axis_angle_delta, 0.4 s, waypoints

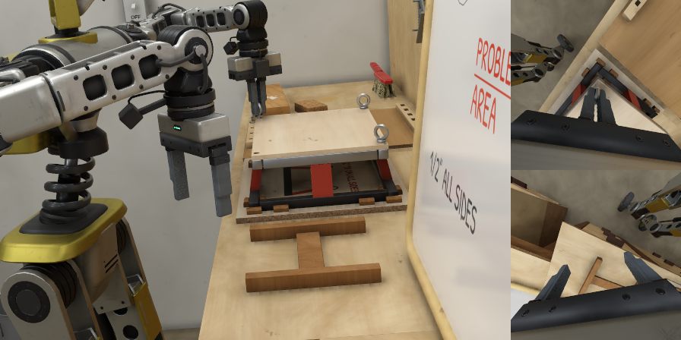R 360 -301 163, 0 0 -100, -77 64 0, 99. L 283 374 141, 0 0 -100, 79 62 0, 7. Base. Camera 694 -1250 492, -25 93 -28, 97 23 -10

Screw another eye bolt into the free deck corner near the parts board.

right position: 0.0 0.0 0.0
left position: 0.0 0.1 -0.1; rotation: 0.00 0.00 -1.00 55.3; gripper: 0.0
base: 0.0 0.0 0.0
